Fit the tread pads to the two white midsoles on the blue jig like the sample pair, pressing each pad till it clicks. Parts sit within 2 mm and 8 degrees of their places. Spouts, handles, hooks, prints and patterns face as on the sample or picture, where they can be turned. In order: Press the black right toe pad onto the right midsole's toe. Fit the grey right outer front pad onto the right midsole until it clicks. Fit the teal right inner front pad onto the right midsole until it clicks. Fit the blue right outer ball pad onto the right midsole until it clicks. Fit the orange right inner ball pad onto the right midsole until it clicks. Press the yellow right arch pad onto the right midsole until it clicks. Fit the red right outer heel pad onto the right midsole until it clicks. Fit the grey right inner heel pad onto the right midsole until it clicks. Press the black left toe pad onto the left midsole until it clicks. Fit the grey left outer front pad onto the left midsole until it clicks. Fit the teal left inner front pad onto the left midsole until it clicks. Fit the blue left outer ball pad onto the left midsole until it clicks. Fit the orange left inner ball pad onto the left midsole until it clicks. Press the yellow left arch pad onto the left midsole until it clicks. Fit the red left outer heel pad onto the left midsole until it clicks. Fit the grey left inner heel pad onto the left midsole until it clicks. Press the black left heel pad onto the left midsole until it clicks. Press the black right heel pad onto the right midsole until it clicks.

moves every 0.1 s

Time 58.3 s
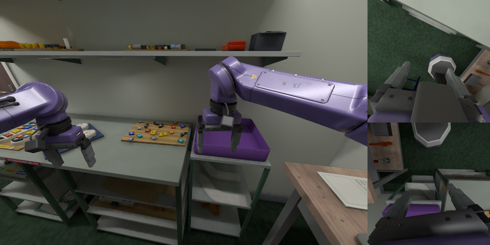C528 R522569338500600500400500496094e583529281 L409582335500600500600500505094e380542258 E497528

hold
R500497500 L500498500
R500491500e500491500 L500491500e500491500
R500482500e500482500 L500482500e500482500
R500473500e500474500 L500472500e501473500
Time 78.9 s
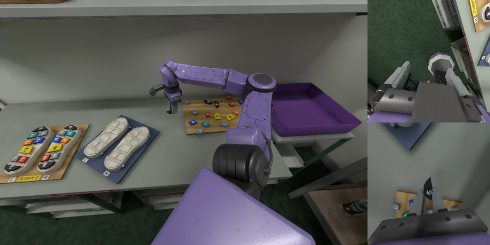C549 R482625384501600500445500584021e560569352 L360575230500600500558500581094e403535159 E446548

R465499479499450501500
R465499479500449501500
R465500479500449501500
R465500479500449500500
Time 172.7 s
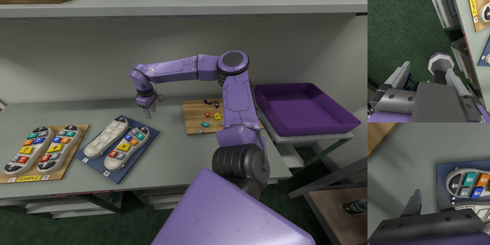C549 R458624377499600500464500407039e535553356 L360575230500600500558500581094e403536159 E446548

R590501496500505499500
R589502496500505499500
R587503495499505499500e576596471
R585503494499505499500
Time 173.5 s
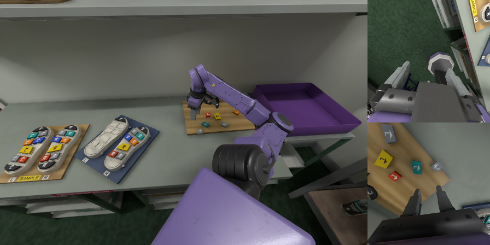C549 R515625375498600500453499412039e580597333 L360575230500600500558500581094e403535159 E446548

R590501498500506498500
R586502498500505498500
R576508498500505498500
R564514498500504498500
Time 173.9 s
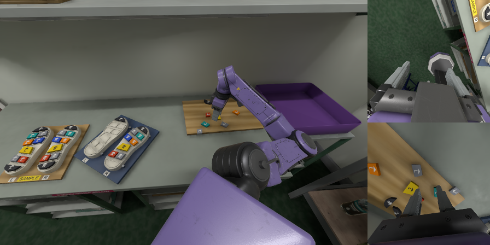C549 R541626374498600500448499414039e591601315 L360575230500600500558500581094e402535159 E446548

R547519499
R532521499499502498500
R518519500
R508516500
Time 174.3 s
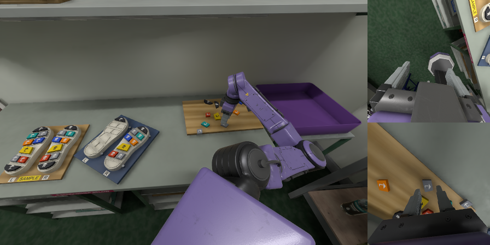C549 R551633374500600500446500416039e593603306 L360575230500600500558500581094e403535159 E446548

R503510500
R501506500
hold
R500501500
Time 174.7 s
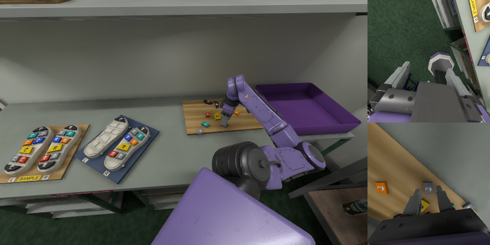C549 R552635374500600499446500416039e593604305 L360575230500600500558500581094e403535159 E446548

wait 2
R500503500
R501507500
R501512501
R501515501
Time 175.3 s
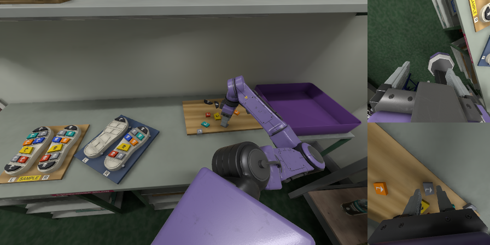C549 R552636374500600500446500416039e593605305 L360575230500600500558500581094e403535159 E446548

R501513500
R501509500500501500491
hold
R500502500
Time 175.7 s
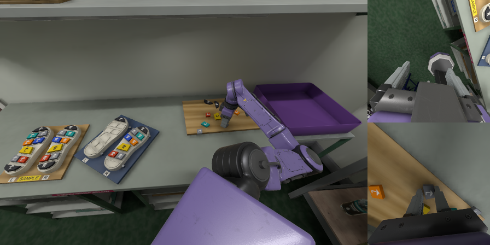C549 R552640374500600499446500416030e592606304 L360575230500600500558500581094e403535159 E446548

hold
R500500500500500500470
R500500500
R500499500
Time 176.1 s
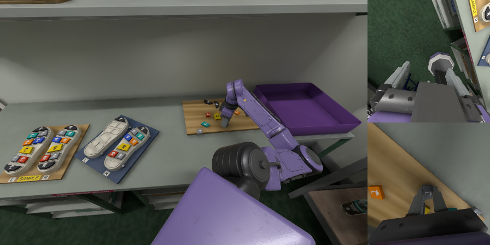C549 R552640374500600499445500416023e592607304 L360575230500600500558500581094e403535159 E446548

R500496500
R499489500500499500500
R496476500500497500500
R490464499500493500500
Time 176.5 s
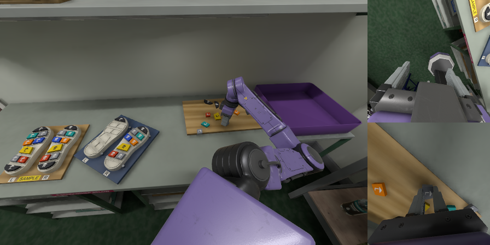C549 R552636374500600500447500415023e593605305 L360575230500600500558500581094e403536159 E446548

R477461498500483500500
R462466498500473500500
R449478497500463500500
R440488497500457500500
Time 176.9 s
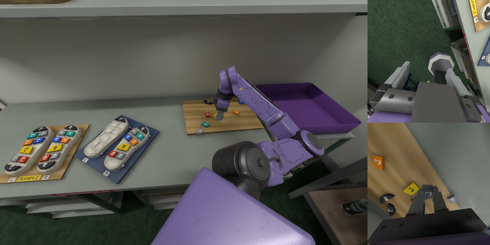C549 R542626374501600500469500405023e593598313 L360575230500600500558500581094e402535159 E446548

R436496496500454501500
R435499496500453501500
R435500496500453501500
R435500496500453501500
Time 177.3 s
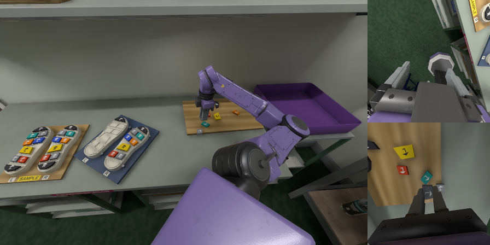C549 R519625372501600500526500404023e587593326 L360575230500600500558500581094e403535159 E446548

R435500497500453501500
R435500497500453501500
R435500497500453501500
R434500497500453501500
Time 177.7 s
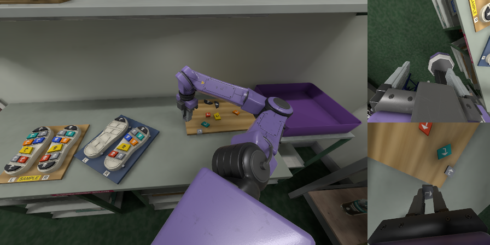C549 R498625371501600500571499430023e576585341 L360575230500600500558500581094e403535159 E446548

R434500497500453501500
R434499497500453501500
R435499496500453501500
R435500496500453502500e445465522
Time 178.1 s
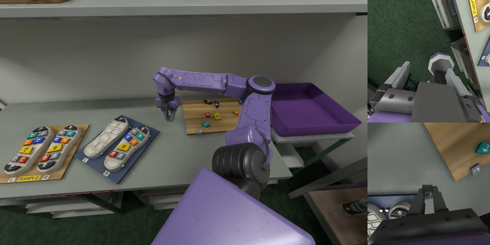C549 R477625370502600500597498476023e561571352 L360575230500600500558500581094e403535159 E446548

R434500497500452502500e441471518
R434500497500452502500
R433500497500452501500
R434500497500453501500
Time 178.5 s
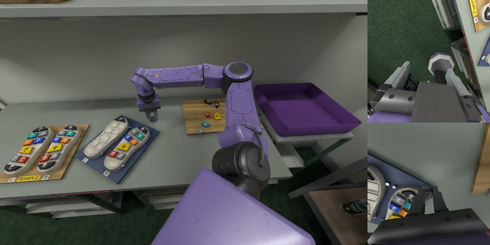C549 R456625369501600500596499529023e541562357 L360575230500600500558500581094e403535159 E446548

R433499497500453501500
R434500497500453501500
R434499497500453502500
R436500497500454502500
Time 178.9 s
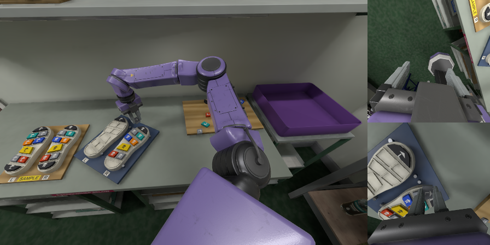C549 R435625367501600500568499573023e519558356 L360575230500600500558500581094e403535159 E446548

R441499498500458502500
R448500498500463501500
R460502499500471501500
R471505500501479501500
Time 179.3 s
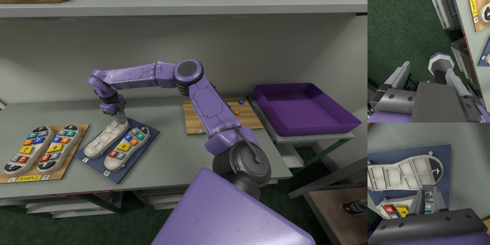C549 R419625366501600499534500594023e501558352 L360575230500600500558500581094e403535159 E446548

R484508501501488501500
R492509501501494501500
R497509501
R499507501
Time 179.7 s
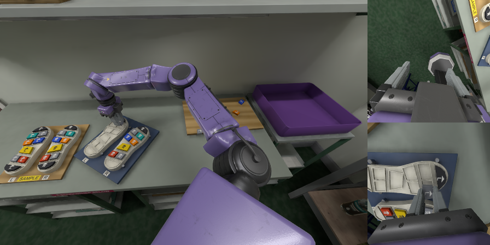C549 R416628366500600500527500596023e497560350 L360575230500600500558500581094e403535159 E446548

hold
R500503500
hold
hold
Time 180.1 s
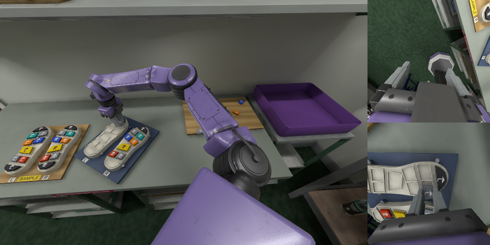C549 R416629367500600500527500596024e497561350 L360575230500600500558500581094e403535159 E446548

hold
R500503500
R500506500
R500509500
R500510500
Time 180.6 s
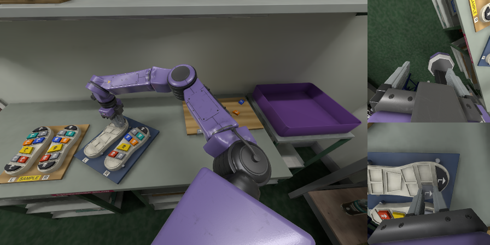C549 R416631367500600500527500596024e497562350 L360575230500600500558500581094e403535159 E446548

R500510500
R500511500
R500513501
R500515501
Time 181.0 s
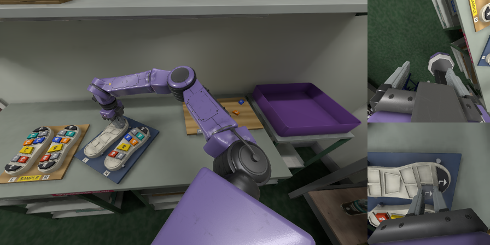C548 R415633367499600501527500596024e496563351 L360575230500600501558500581094e402536160 E446548

R500518502
R500521502
R500521502
hold
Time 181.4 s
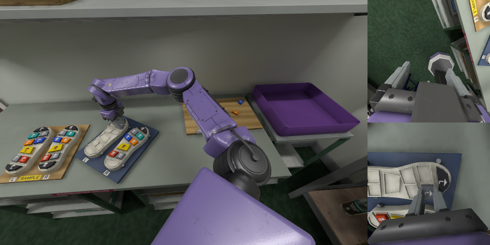C548 R414634368499600501527499596024e495564352 L360575231500600501558499581094e402536161 E446548

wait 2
R500512501
R501504501
R501501501
R501500501499500499510
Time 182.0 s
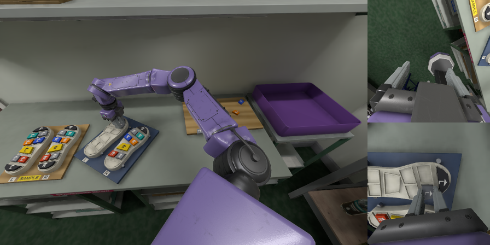C549 R415633367499600501527499596024e496563351 L360575230500600501558500581094e402536160 E446548

R501500500499500499506
hold
hold
R500499500
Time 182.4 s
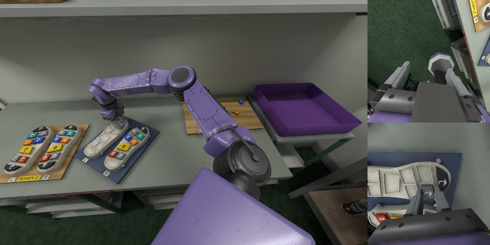C549 R416634366500600500527500596030e497563351 L360575230500600500558500581094e403535159 E446548

R500495500
R501491500
R505482500
R513476501500501500500
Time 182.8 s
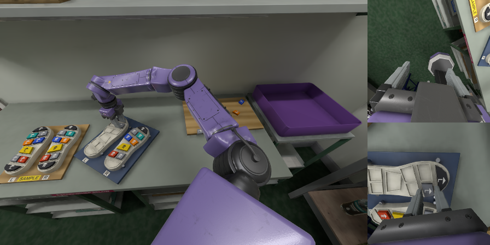C549 R416630366500600500527500596030e497562350 L360575230500600500558500581094e403535159 E446548

R530477502500503500500
R549484504500505500509
R568492505500506500500
R580497506500507500500
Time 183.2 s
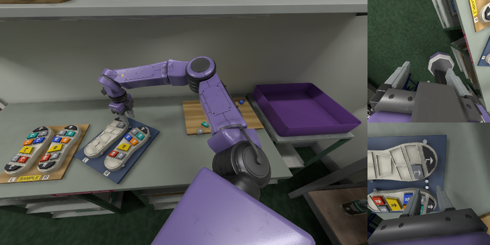C549 R432625368500600501532499595039e511557355 L360575230500600500558500581094e403535159 E446548

R588499506500508500500
R590500505499508499500
R591500505499509499500
R590501505499508499500
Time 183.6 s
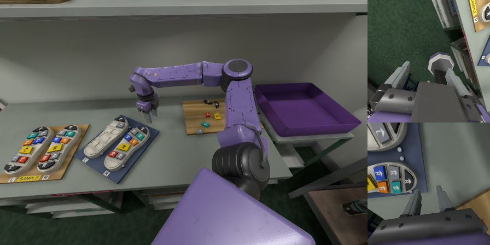C549 R460625370499600501540500591039e540560357 L360575230500600500558500581094e403535159 E446548

R590501505499508499500
R589501504499508499500
R589501504500508499500e573565462
R589501504500508499500
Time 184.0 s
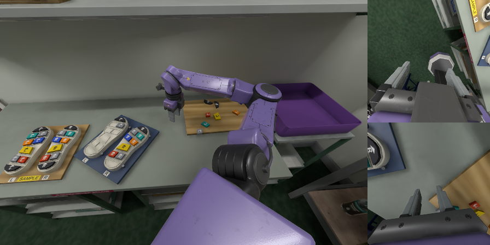C549 R489625372498600500548500588039e566577349 L360575230500600500558500581094e402536159 E446548

R589502505500509498500
R586503505500509498500
R577508505499508498500
R565514504499506498500
